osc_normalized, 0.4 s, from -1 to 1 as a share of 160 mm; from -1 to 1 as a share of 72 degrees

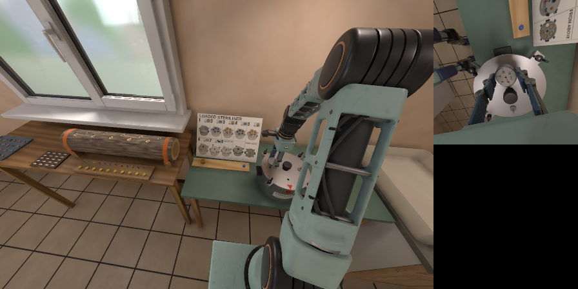R 492 -98 208, 1 0 -100, 100 6 1, 52. Base. Camera 0 144 797, 70 7 -71, 11 -99 0

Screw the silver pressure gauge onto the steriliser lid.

[-0.003, -0.001, 0.005, 0.001, -0.001, -0.681, 0.37, 0.000, 0.000, 0.000]
